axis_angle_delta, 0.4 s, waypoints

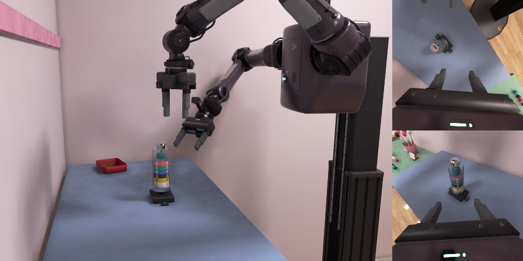R 456 -133 157, 52 63 -57, 77 -63 0, 80. L 507 69 299, 1 0 -100, -79 61 0, 56. Base. Camera 577 1167 452, -12 -98 -18, -99 12 1

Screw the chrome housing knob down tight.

right position: 0.1 -0.1 0.0; rotation: 0.70 0.32 -0.64 0.1
left position: -0.3 0.5 0.2; rotation: 0.55 0.78 0.29 0.4
base: 0.0 0.0 0.0
